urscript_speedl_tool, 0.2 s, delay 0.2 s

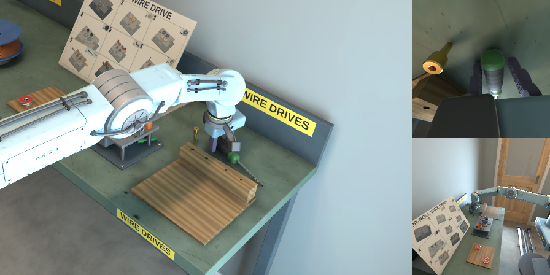R 122 700 929, 4 99 11, 79 -10 60, 44. Base. Camera 707, 8 59 81, 99 -14 0

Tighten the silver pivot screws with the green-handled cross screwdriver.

speedl(in_tool([-0.004, -0.014, -0.002, 0.01, -0.19, 0.03]), a=5)
rq_move(100)
set_base([0.000, 0.000, 0.00])
